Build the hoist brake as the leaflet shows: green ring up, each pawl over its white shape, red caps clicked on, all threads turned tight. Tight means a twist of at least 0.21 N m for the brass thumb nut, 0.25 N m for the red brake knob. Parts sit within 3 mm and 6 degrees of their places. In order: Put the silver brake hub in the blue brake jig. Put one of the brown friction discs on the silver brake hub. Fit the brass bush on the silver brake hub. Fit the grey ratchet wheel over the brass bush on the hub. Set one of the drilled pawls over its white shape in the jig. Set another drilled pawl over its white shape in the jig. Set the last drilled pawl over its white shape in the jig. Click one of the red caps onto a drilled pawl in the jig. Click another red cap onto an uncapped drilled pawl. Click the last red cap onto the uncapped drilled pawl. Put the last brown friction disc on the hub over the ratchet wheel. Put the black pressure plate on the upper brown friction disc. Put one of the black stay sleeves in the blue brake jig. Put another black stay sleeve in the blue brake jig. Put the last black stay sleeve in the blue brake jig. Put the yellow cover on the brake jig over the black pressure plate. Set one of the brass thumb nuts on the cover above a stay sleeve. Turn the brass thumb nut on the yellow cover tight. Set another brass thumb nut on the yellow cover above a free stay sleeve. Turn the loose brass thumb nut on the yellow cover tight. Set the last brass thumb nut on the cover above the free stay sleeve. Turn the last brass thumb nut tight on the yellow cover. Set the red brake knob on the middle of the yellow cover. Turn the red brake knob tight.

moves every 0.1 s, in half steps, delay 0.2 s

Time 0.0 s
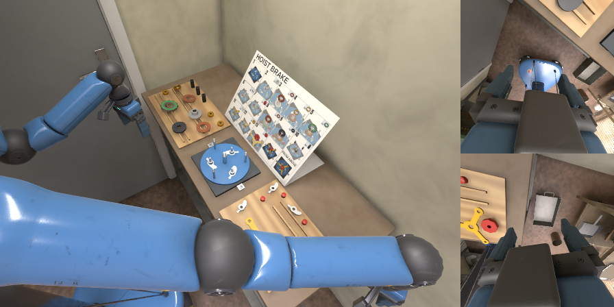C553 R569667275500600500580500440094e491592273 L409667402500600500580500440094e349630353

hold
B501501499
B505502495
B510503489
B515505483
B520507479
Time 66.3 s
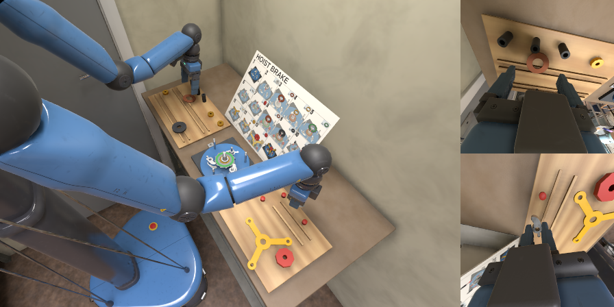C553 R544679336500600500452500412020e468624311 L448679473483598490552500415087e402624421

R470480534500420502500
R466492540500420500500
R462498542500418500500
R460500542500418500500
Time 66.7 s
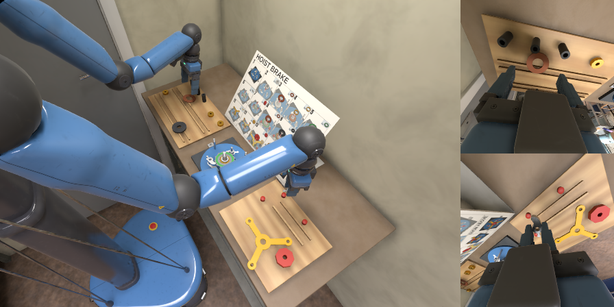C553 R539672342500600500511500401020e466625313 L448679473483598490552500415087e402624421

R464500542500420500500
R464500542500420500500
R464500542500418500500
R466500540500418502500
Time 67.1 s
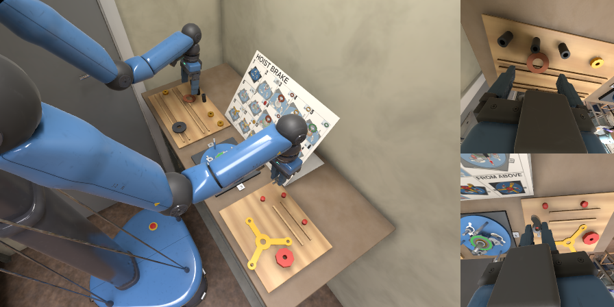C553 R530672352500600499567499426020e461626315 L448679473483598490552500415087e402624421

R466498540500420502500
R464498540502420500500
R464500540502418500500
R464500540500418500500
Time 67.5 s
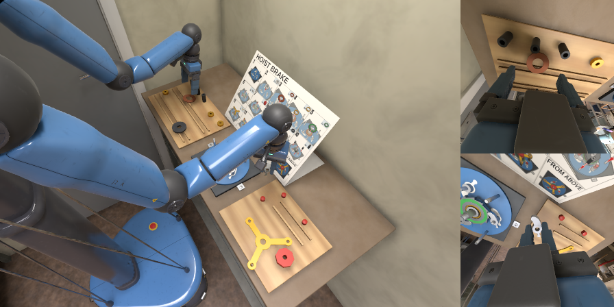C553 R523672361500600499598500480020e458627318 L448679473483598490552500415087e402624421

R464500542500420500500
R462500542500420500500
R462500542500418500500
R462498544500418500500
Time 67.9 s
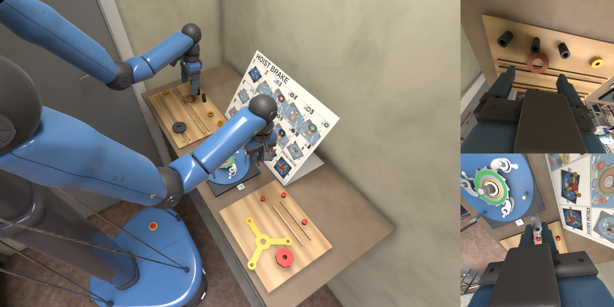C553 R515672370500600500591500541020e454628320 L448679473483598490552500415087e402624421

R461498546500420500500
R457500549500420502500
R455500551500420502500
R457498551502426500500
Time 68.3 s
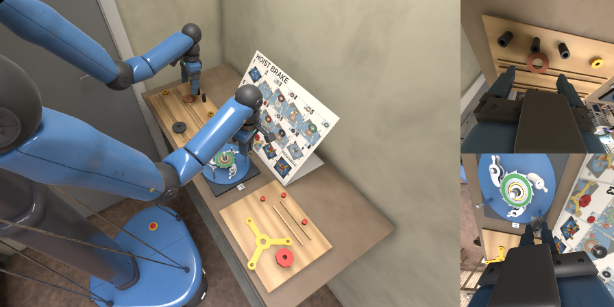C553 R506672381501600500550500587020e452628323 L448679473483598490552500415087e402624421

R461502548502436500500
R468516536500452500500
R479530521500470500500
R491534511502486500500
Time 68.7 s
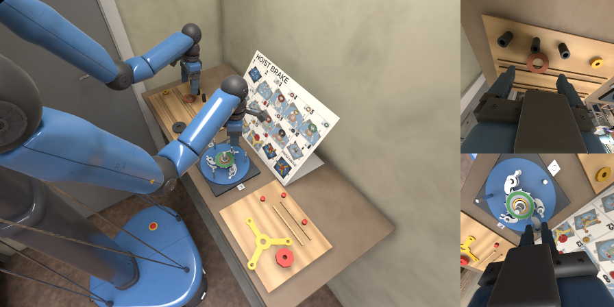C553 R497673391500600500498500600020e450627327 L448679473483598490552500415087e402624421

R498530502502496500500
R500518498
hold
hold
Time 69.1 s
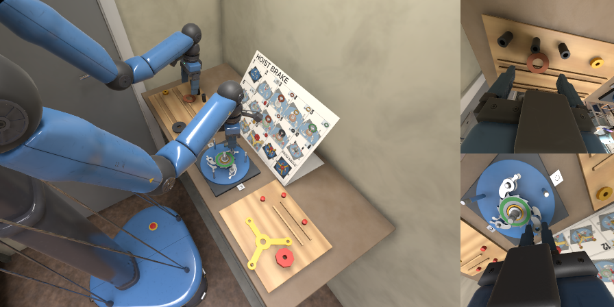C553 R495680393500600500488500599020e449627328 L448679473483598490552500415087e402624421

hold
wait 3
R502506500498502502500
R502514500498504502500
R500516500
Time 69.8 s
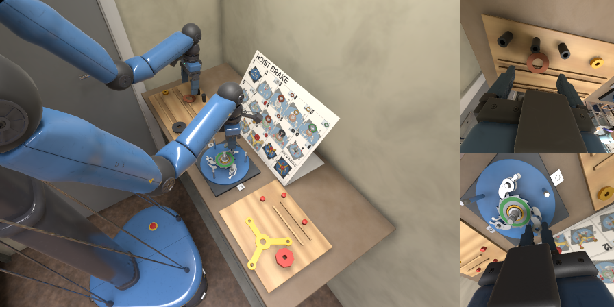C553 R495680393500600500489500599020e449627328 L448679473483598490552500415087e402624421

R500516500
R500514500
R500514500
R500514500
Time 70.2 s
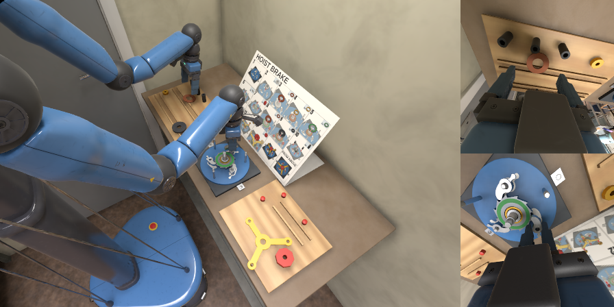C553 R495683393499600499490500600020e449627328 L448679473483598490552500415087e402624421

R500512500
hold
hold
hold
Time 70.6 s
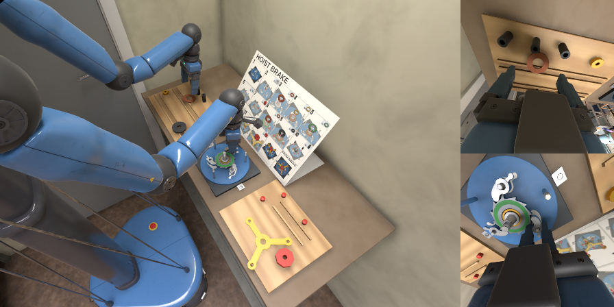C553 R495686393499600500490500600020e449627328 L448679473483598490552500415087e402624421

R500500500500500500510
R500500500500500500508
hold
hold
hold
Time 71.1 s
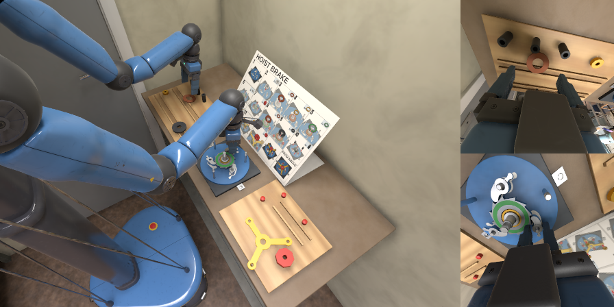C553 R495687393499600500490500600030e449627328 L448679473483598490552500415087e402624421

hold
hold
hold
R500478500
R500456498500502500500
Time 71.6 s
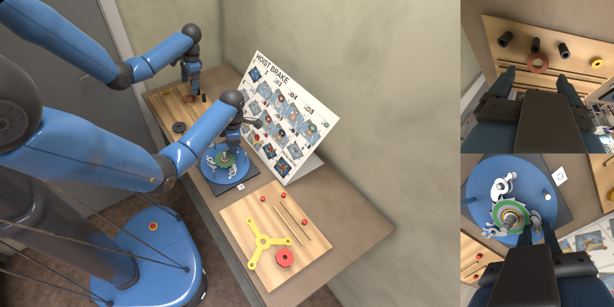C553 R495687393499600500490500600028e449627328 L448679473483598490552500415087e402624421

R505442488500506500500
R514440473500510500500
R527462448500522500500
R538488426500536500500
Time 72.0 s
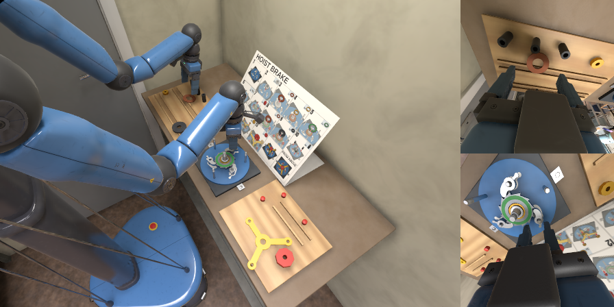C553 R496677392500600500493500600028e449627328 L448679473483598490552500415087e402624421

R549500405500548500500
R556500395500558500500
R556500391498562500500
R554500393498562500500
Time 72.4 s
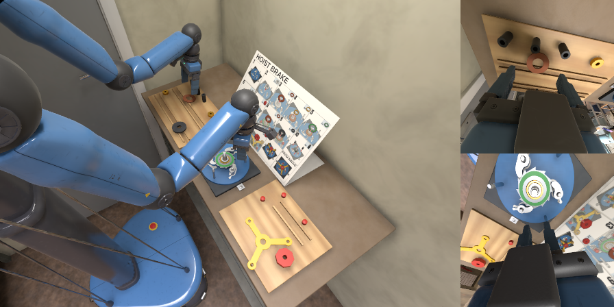C553 R505674374500600501524500597028e449629320 L448679473483598490552500415087e402624421

R551502405498558500500
R543508417498552498500
R531532442498540498500
R520552465500526500500
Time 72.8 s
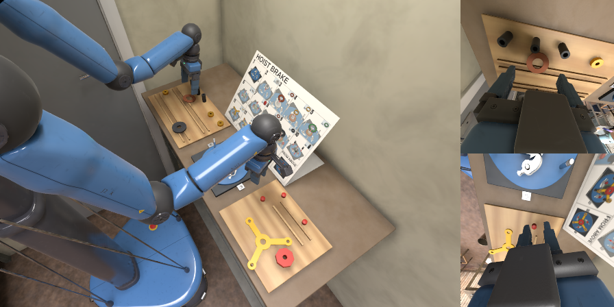C553 R517674352499600500564500576028e450631312 L448679473483598490552500415087e402624421

R509550483500516500500
R502536494
R500518498498502498500
R500504500
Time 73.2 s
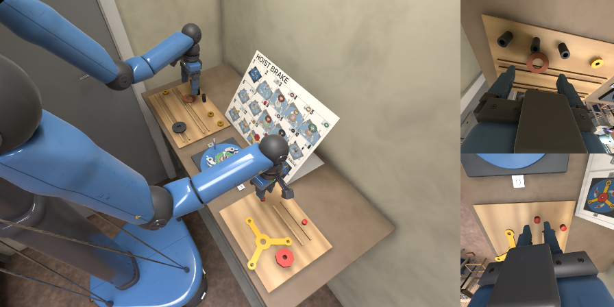C553 R521684345499600500578500563028e450631309 L448679473483598490552500415087e402624421

R498500502500500500500
hold
R500500500
hold
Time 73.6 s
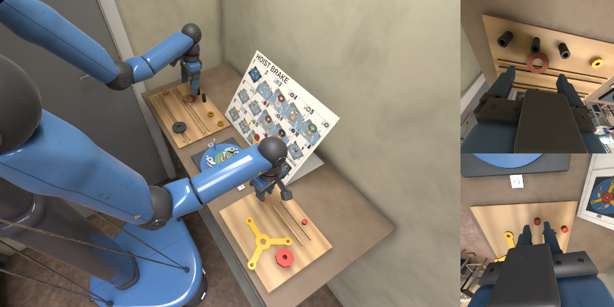C553 R521685345500600500578500563028e449631309 L448679473483598490552500415087e402624421

hold
R500502500500522500500
R500506500500546500500
R500508500500558500500
R500512500500562500500
R500520500500558500500
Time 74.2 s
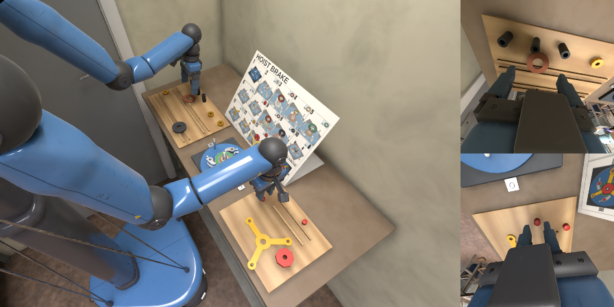C553 R521686345500600500587500548028e450631309 L448679473483598490552500415087e402624421

R500526500500550500500
R500526500500530498500
R500524498
R498514498500502500500
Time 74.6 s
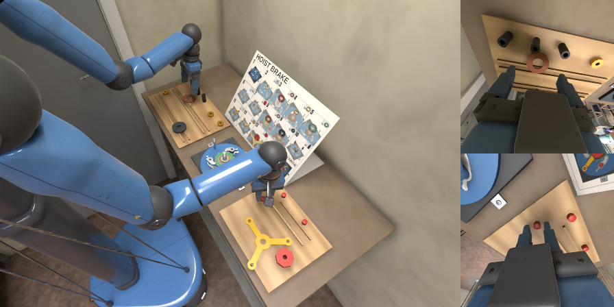C553 R521690345500600500600500507028e450631309 L448679473483598490552500415087e402624421

R498504500
hold
hold
R500500500500498500479
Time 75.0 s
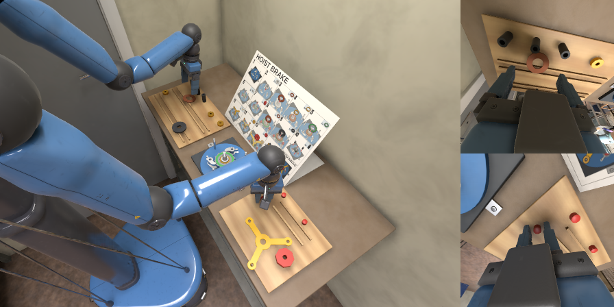C553 R521694345500600500600500502028e449631309 L448679473483598490552500415087e402624421

hold
hold
hold
hold
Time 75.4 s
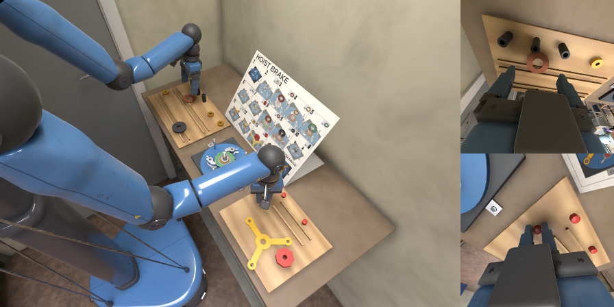C553 R521694345500600500600500503016e449631309 L448679473483598490552500415087e402624421

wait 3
R500478500
R500454500
R494426504500502500500
R487408511
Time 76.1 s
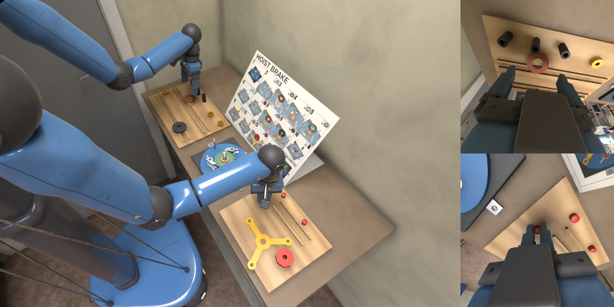C553 R521692345500600500600500503015e449631309 L448679473483598490552500415087e402624421

R470424528500502500500
R453456547500504502500
R436480564500504502500
R424494576
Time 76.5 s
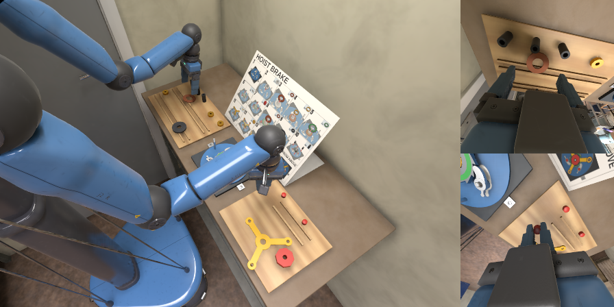C553 R518675348501600500600499501015e448631310 L448679473483598490552500415087e402624421

R426500574500502500500
R434504564500504500500
R452520545
R472538528
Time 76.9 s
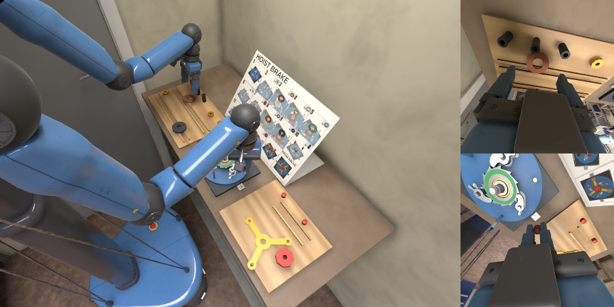C553 R502672363501600499600499499015e444632312 L448679473483598490552500415087e402624421

R489540513502500502500
R498532504
R500518500
hold
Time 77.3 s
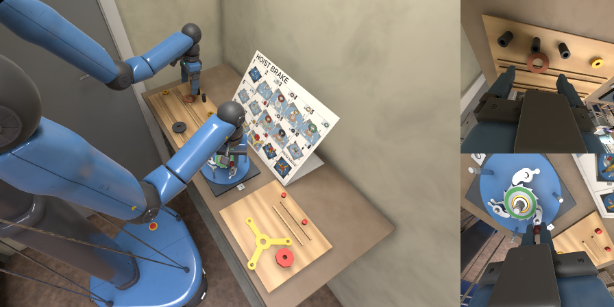C553 R495679370500600500600500498015e441632312 L448679473483598490552500415087e402624421

hold
hold
hold
hold
hold
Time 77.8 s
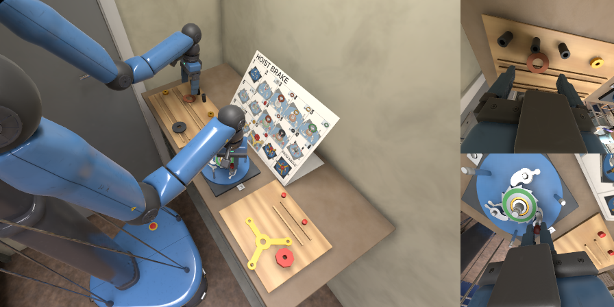C553 R495681370500600500600500498015e441632312 L448679473483598490552500415087e402624421

R500508498
R500516498
R500516498
R500512500
R500508500
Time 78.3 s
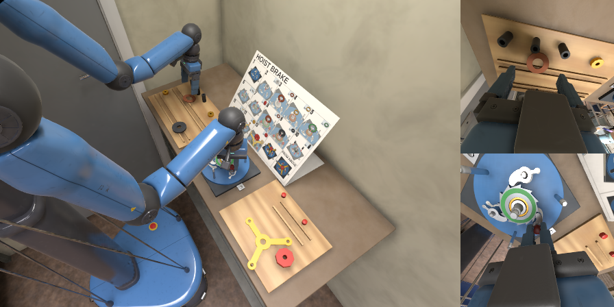C553 R495684370500600500600500498015e441632312 L448679473483598490552500415087e402624421

hold
hold
hold
R500508500
R500516500
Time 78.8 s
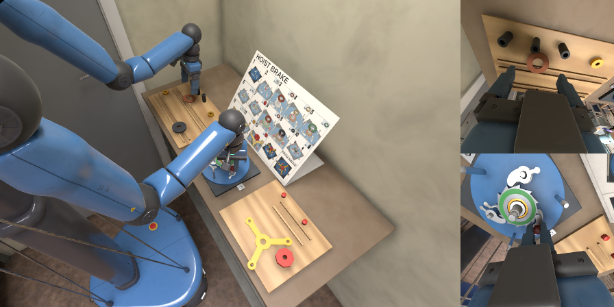C553 R495685370500600500600500498015e441632312 L448679473483598490552500415087e402624421

R500520500
R500526498
hold
R500526498
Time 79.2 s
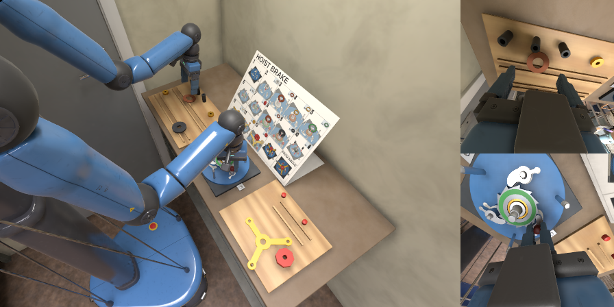C553 R495686370500600500600500498015e441632312 L447678473484598490552500415087e402624421

hold
hold
R500518498
R500508498
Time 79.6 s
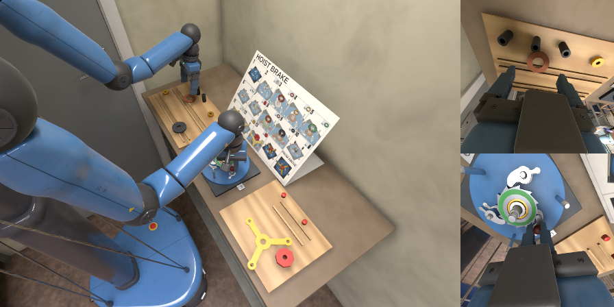C553 R495686370501600500600499498015e441632312 L447679473484598490552500415087e402624421

R500502498
R500496500
hold
hold
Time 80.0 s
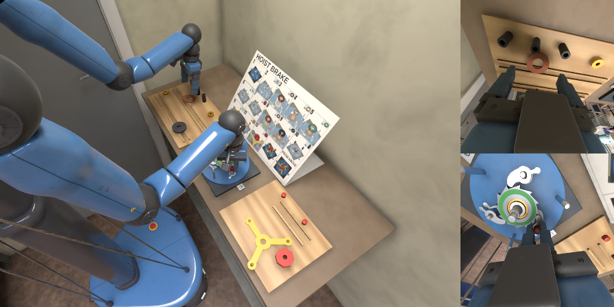C553 R495686370500600500600500498015e441633312 L448679473483598490552500415087e402624421

R500496500500500500510
R500496500500500500508
hold
hold
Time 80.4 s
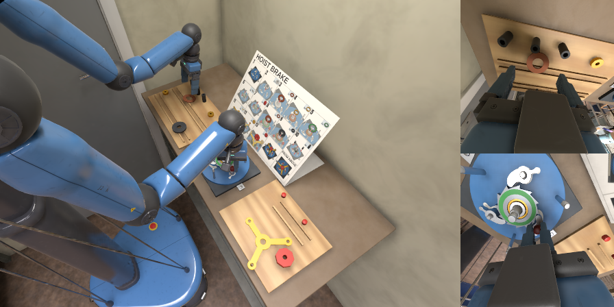C553 R495686370500600500600500498015e441632312 L448679473483598490552500415087e402624421

R500498498
hold
hold
hold
R500482500500500500504
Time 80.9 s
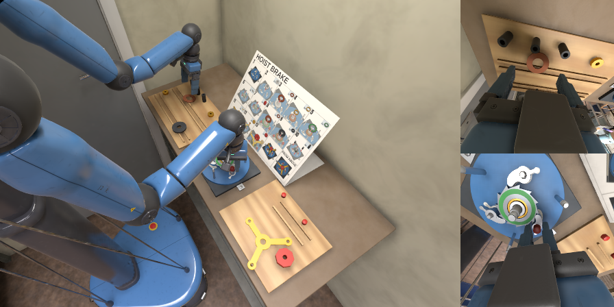C553 R495685370500600500600500498023e441632312 L448679473483598490552500415087e402624421

R500464498
R510450493500504500500
R523446489500512500500
R547464477500524500500
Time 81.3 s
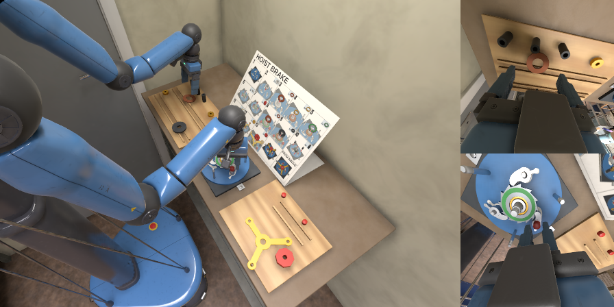C553 R496680370500600500600500497027e441632312 L448679473483598490552500415087e402624421

R568488464500536500500
R586500455500550500500
R597500450498560500500
R601500448498564500500
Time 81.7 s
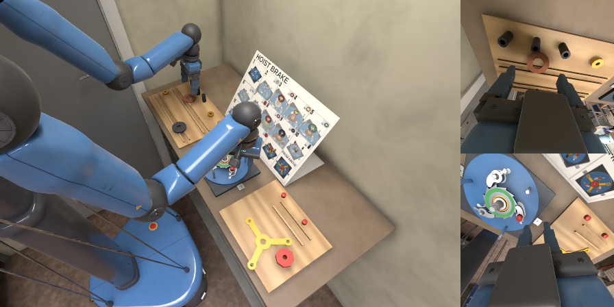C553 R507674364500600501597500475027e446631314 L448679473483598490552500415087e402624421

R599500450500564500500
R586504457500558498500
R570512464500552498500
R547532475500538498500
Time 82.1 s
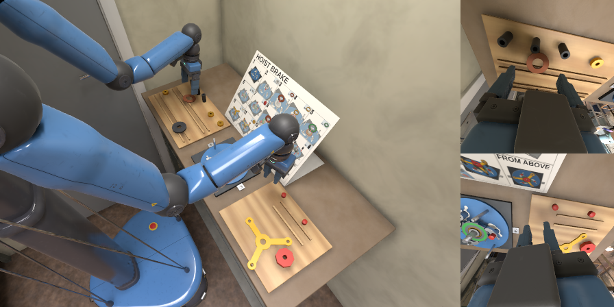C553 R530674353500600500574501433027e458627315 L448679473483598490552500415087e402624421

R527550486500526500500
R510546493500514500500
R502532498500506498500
R500516500
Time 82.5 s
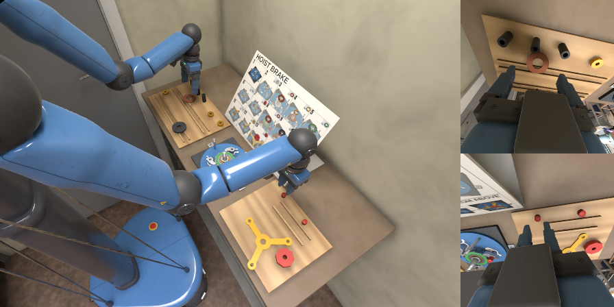C553 R539682348499600500553501415027e466624315 L448679473483598490552500415087e402624421

hold
R500498500500500500500
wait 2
R498510502
R498522502
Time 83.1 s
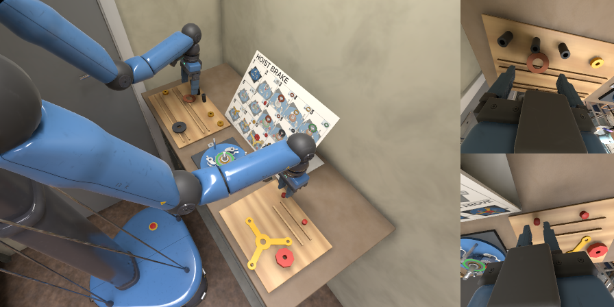C553 R539685348500600500552500415027e466624315 L448679473483598490552500415087e402624421

R500530500
R500532500
R500526500
R500516500
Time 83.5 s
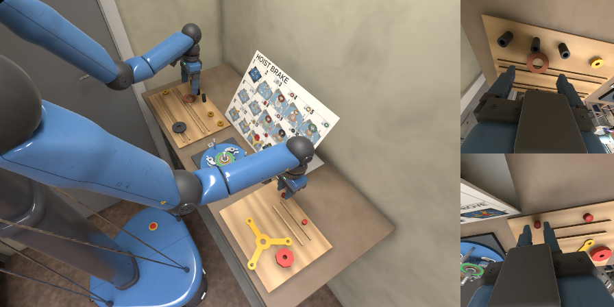C553 R539689348500600500552500415027e466624316 L448679473483598490552500415087e402624421

R500508500
hold
hold
hold
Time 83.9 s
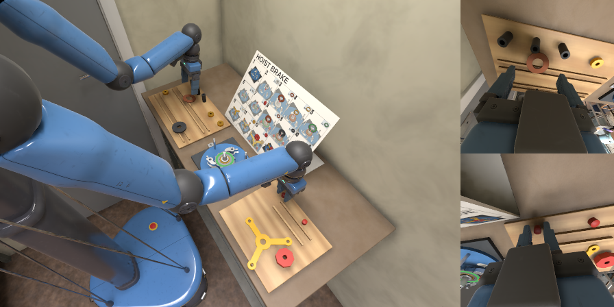C553 R539694348500600500552500415027e467624316 L448679473483598490552500415087e402624421

R500498498500500500480
hold
R498500500
hold
hold
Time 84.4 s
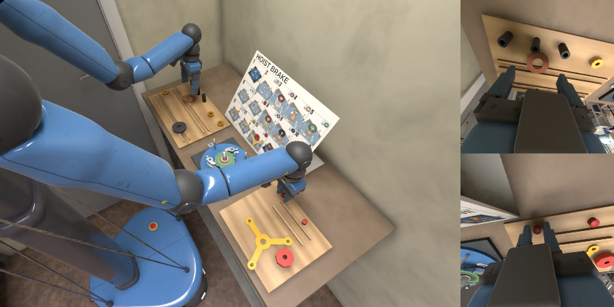C553 R539694348500600500552500415027e467624316 L448679473483598490552500415087e402624421

hold
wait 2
R500480500
R500454500
R494426504
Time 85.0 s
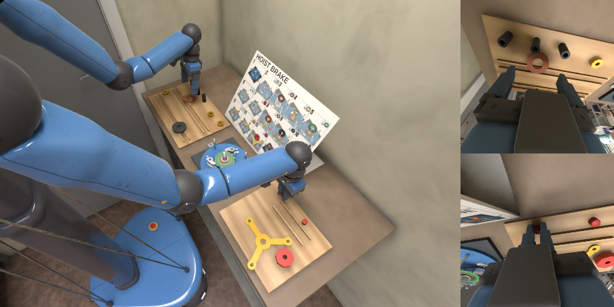C553 R539694348500600500552500415015e467624316 L448679473483598490552500415087e402624421

R489406513
R472424528
R455454547
R438480566
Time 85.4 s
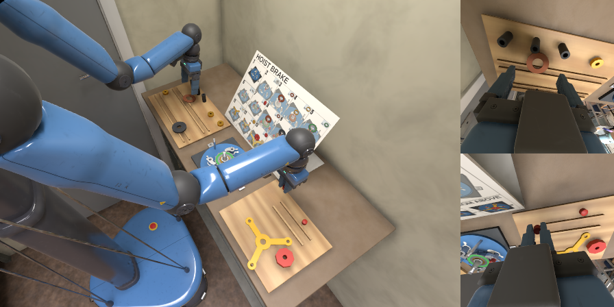C553 R538679349500600500552500415015e465625316 L448679473483598490552500415087e402624421

R424494578
R417500585500502500500
R415500585
R415500585
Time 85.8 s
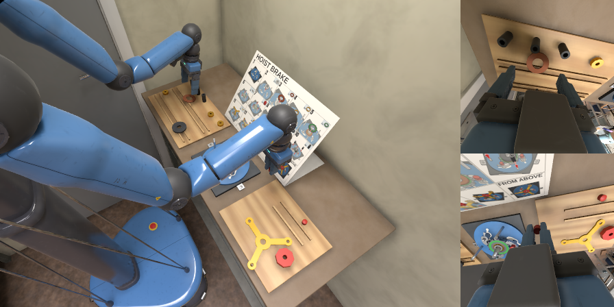C553 R525672363500600500552500415015e459626319 L448679473483598490552500415087e402624421

R417500585
R426500576
R438502566
R455520547
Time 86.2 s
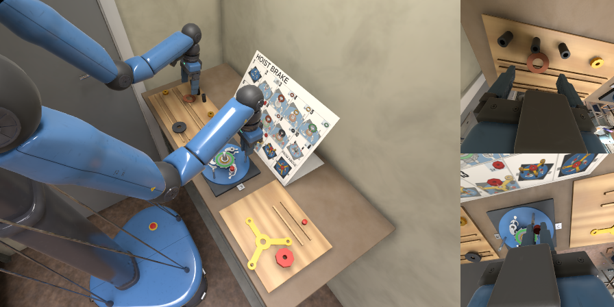C553 R506673382501600499551499414015e452627324 L448679473483598490552500415087e402624421

R474536528
R489540513
R498532502
R500518498
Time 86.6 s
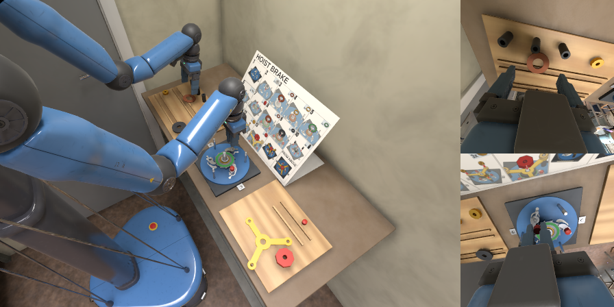C553 R495677393500600499551499414015e449627328 L448679473483598490552500415087e402624421

hold
hold
hold
hold
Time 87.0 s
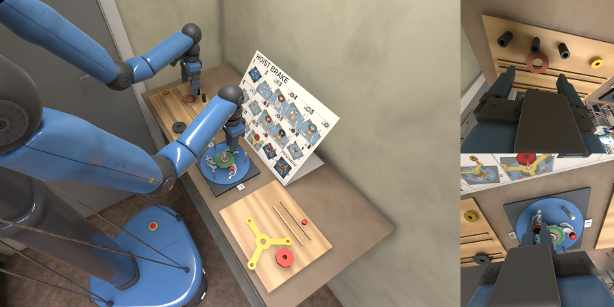C553 R495681393500600500551500414015e449627328 L448679473483598490552500415087e402624421

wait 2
R500506500
R500514502
R500516502
R500512500
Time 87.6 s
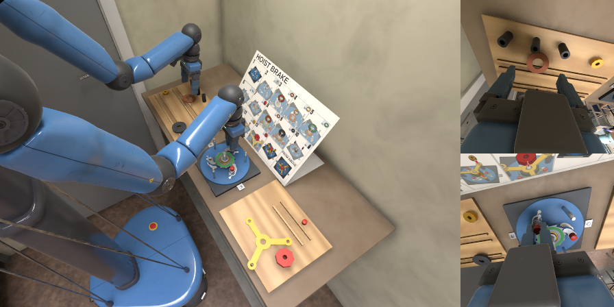C553 R495683393500600500551500414015e449627328 L448679473483598490552500415087e402624421

R500508500
hold
hold
hold
